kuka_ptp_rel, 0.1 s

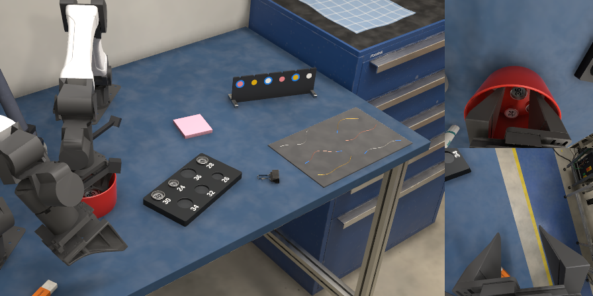R joints -21 -35 139 45 73 113, 324 -305 981, 55 10 -83, 67 -65 36, 75. L joints 74 33 85 64 91 -39, 191 -43 876, 0 3 -100, 93 -38 -1, 47. Camera 686 -1246 1931, -14 79 -59, 97 22 6

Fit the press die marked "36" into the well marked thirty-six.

L: PTP_REL {A1 -0.32, A2 -1.05, A3 0.73, A4 -1.01, A5 -1.13, A6 -0.29}
